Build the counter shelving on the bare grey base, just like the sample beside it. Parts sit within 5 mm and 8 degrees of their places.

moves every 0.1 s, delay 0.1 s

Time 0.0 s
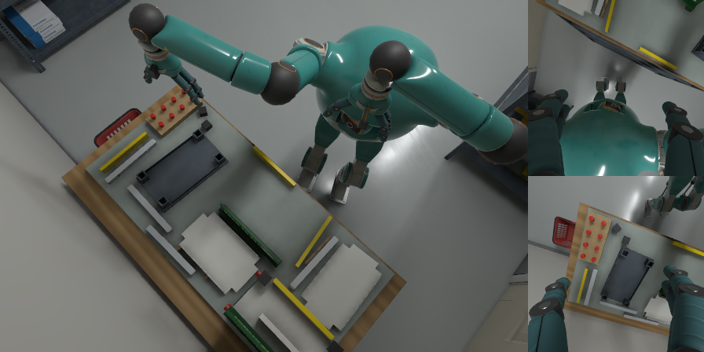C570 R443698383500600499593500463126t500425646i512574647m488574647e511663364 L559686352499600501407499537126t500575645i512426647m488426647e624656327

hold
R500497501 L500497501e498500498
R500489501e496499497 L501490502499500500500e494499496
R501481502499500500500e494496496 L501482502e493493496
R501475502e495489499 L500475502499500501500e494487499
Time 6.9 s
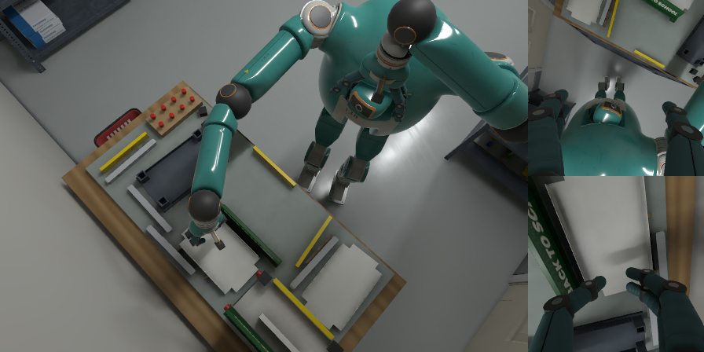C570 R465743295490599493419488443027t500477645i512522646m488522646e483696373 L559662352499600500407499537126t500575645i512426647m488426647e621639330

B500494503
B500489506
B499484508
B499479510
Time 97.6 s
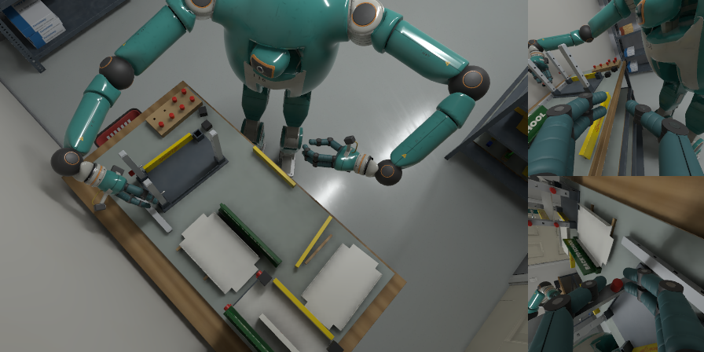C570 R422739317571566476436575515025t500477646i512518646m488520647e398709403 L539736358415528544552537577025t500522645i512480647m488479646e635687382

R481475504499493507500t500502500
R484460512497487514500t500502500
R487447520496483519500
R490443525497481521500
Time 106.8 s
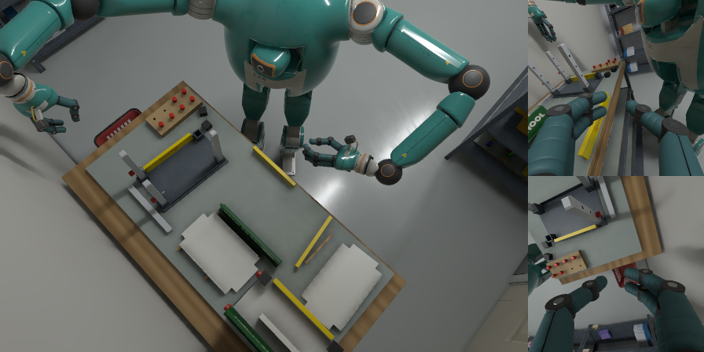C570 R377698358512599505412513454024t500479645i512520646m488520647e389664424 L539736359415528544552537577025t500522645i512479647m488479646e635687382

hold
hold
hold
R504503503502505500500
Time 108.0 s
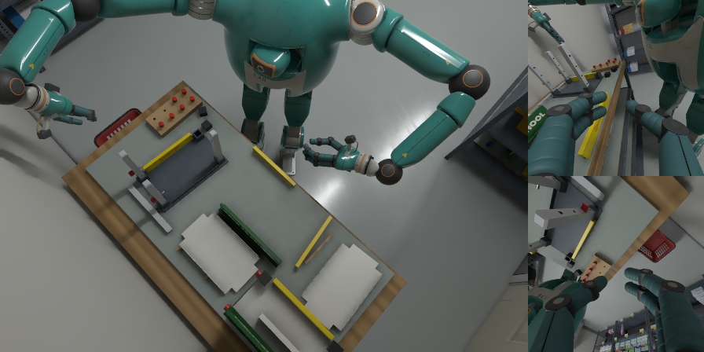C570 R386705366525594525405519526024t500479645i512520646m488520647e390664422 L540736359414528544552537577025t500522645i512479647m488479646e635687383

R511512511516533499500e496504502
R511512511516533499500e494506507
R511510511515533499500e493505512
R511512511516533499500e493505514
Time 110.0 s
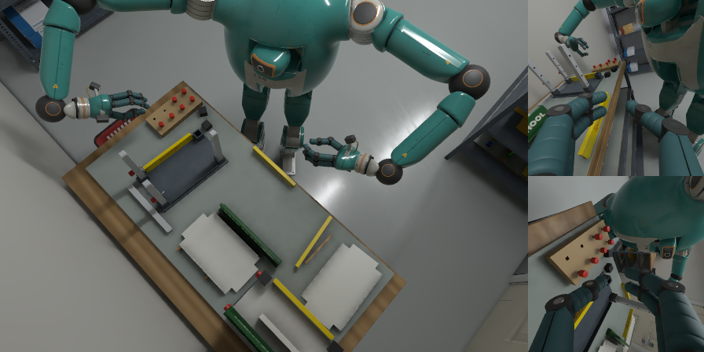C570 R413730388584545530546411503024t500479645i512520646m488520647e382672436 L540736359414528544552537577025t500522645i512479647m488479646e635687383

R511514509530520501500
R511514509530520501500
R511514509530520501500
R511515508530520500500
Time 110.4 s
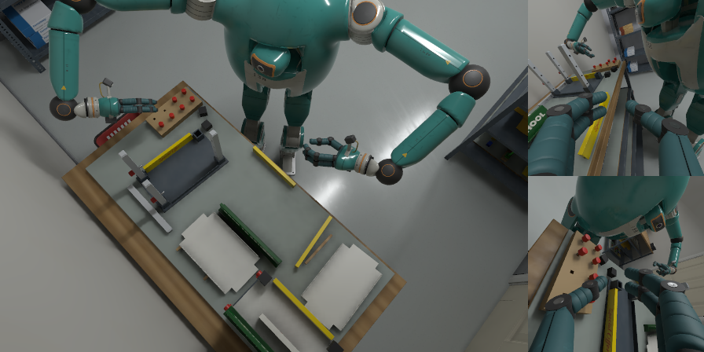C570 R418736392592534521540422451024t500479645i512520646m488520647e381674439 L540736359414528544552537577025t500522645i512479647m488479646e635687383

R511515508529520500500e496506517
R510513506526518501500e495507517
R507511505523515501500e497503512
R506511503516511501500e499501505
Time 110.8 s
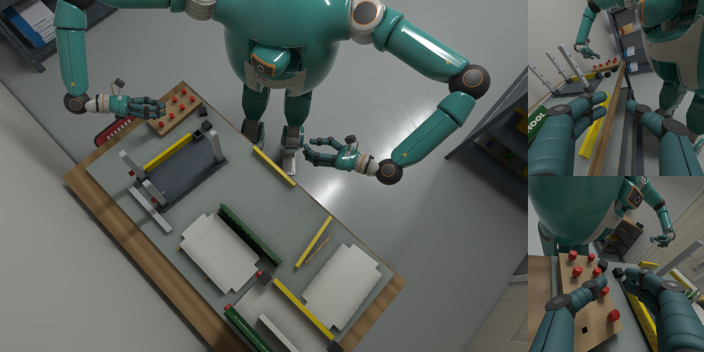C570 R423742394596528507520451415024t500479645i512520646m488520647e379676445 L540736359415528544552537577025t500522645i512479647m488479646e635688382

R505508501509507500500
R504506501505503500500
hold
hold
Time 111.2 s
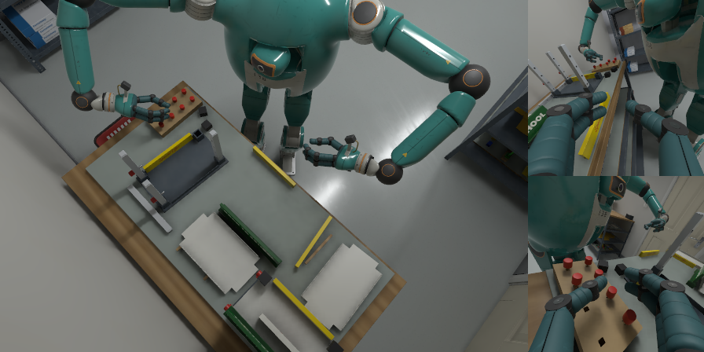C570 R425745395596527502513463408024t500479645i512520646m488520647e379676445 L540736359414528544552537577025t500522645i512479647m488479646e635687383

hold
hold
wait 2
R500505500499500500500
R502510500
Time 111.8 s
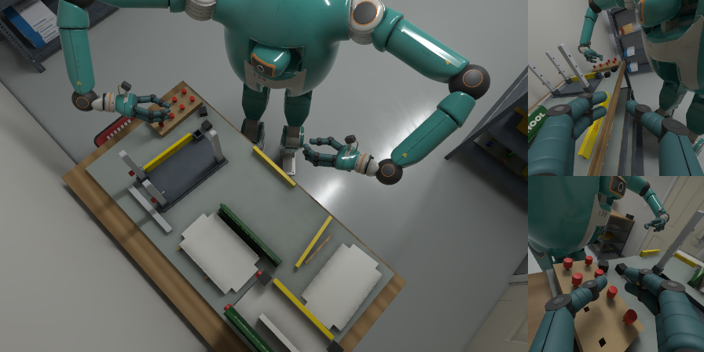C570 R425746395596527502513462408024t500479645i512520646m488520647e379677445 L540736359414528544552537577025t500522645i512479647m488479646e635687383

R504513500499500500500
R504512500
R504510500
R503507500e499506500
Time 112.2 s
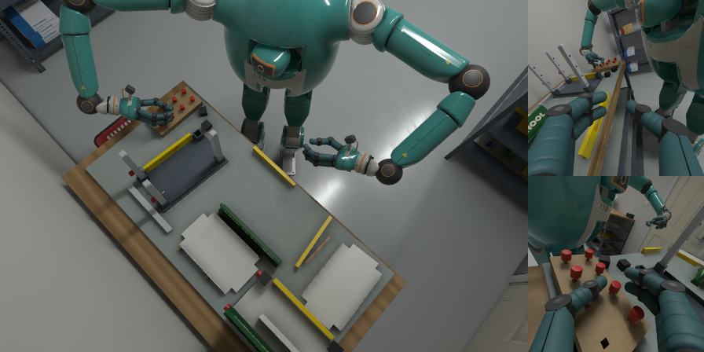C570 R426751395596527502513461409024t500479645i512520646m488520647e379679442 L540736359414528544552537577025t500522645i512479647m488479646e635687383

hold
hold
hold
hold
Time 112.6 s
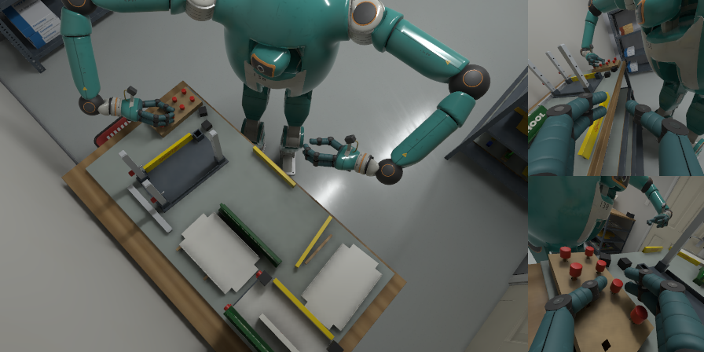C570 R427752395596527502513461409024t500479645i512520646m488520647e379680443 L540736359414528544552537577025t500522645i512479647m488479646e635687383

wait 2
Re501497498
Re502495495
Rt500505500i500496500m500494499
hold
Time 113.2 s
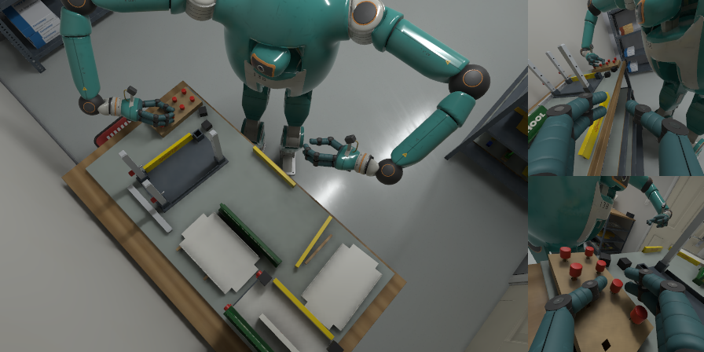C570 R427751395596528502513461409022t500480646i512519646m488519647e379679442 L540736359414528544552537577025t500522645i512479647m488479646e635687383

Rt500505500m500494500
Rt500505500i500496500m500496500
Ri500496500m500497500
Rt500501500i500496501m500499500
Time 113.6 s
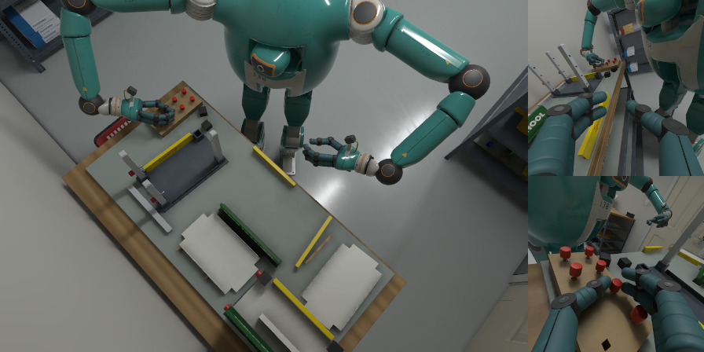C570 R427752395596528502513461409011t500486646i512514646m488514647e379679442 L540736359414528544552537577025t500522645i512479647m488479646e635687383

Rt500504498i500499499m500495498
Rt500508496i500496498m500492497
R501497500t500509496m500491497
R501493500i500496498m500491496
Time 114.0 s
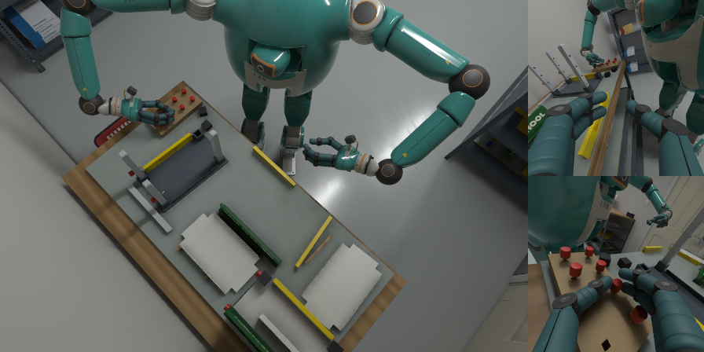C570 R427751395596527502513461409007t500488644i512510645m488514647e379678442 L540736359414528544552537577025t500522645i512479647m488479646e635687383

R500485500t500509497m500489496
R500475500t500508497
R504467505499500496500t500508497i500498500m500488496
R514460515499499489500
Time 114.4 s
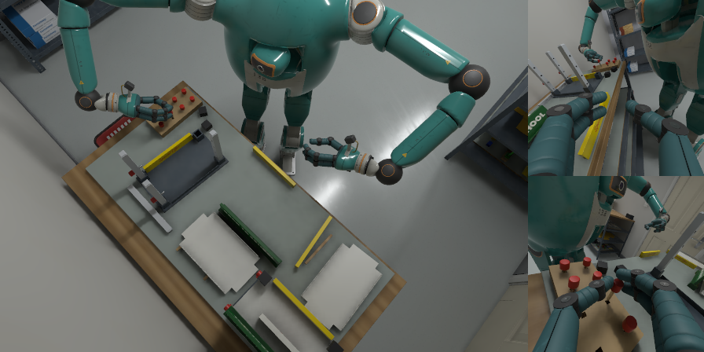C570 R428741395597526502512460409005t500489644i512508644m488514647e379675448 L540736359414528544552537577025t500522645i512479647m488479646e635687383

R523456516496499484500
R530454504490501482500t500506498i500501500m500490496
R534455490486503484500t500505498
R536457479485505488500t500504499i500502501m500491497
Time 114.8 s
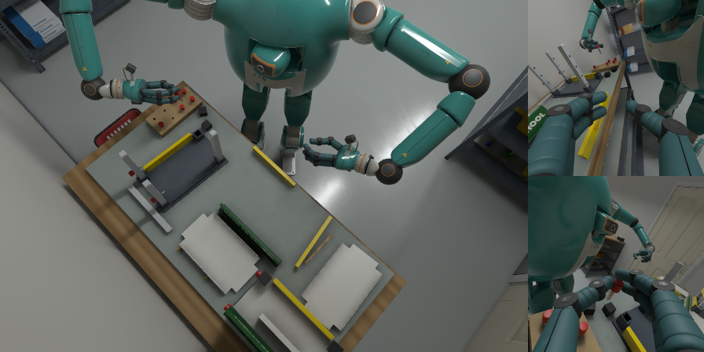C570 R440721397600502499501447415005t500489645i512507644m488514647e379672456 L540736359414528544552537577025t500522645i512479647m488479646e635687383

R535459473484507491500i500502501
R536461470484508493500
R536463468485509495500t500504498m500492497e503494487
R537464468487509497500i500502500m500493497e503492485
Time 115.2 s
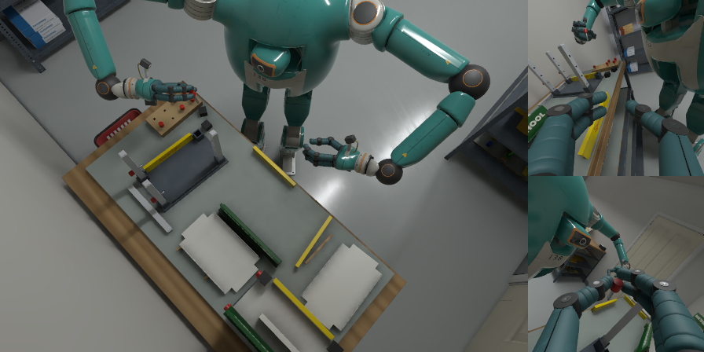C570 R455704385599490489486430430007t500488645i512509645m488514647e380671453 L540736359415528544552537577025t500522645i512479647m488479646e635687383

R539465468488510499500t500503499e503492485
R542467469488511502500m500492497e504492483
R545470471489511505500t500506498i500499500m500491497e505490481
R548474473490512509500t500507497i500498500m500491497e507489479
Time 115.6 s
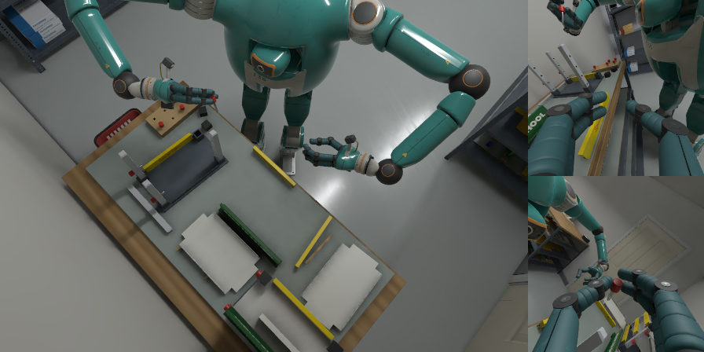C570 R474689371597490477479418447008t500487645i512510645m488513647e382667445 L540736359414528544552537577025t500522645i512479647m488479646e635687383

R552481477491512514500e510486475
R555492482492511521500m500490497
R552504489494509527500t500506498m500491497
R542516497496507530500
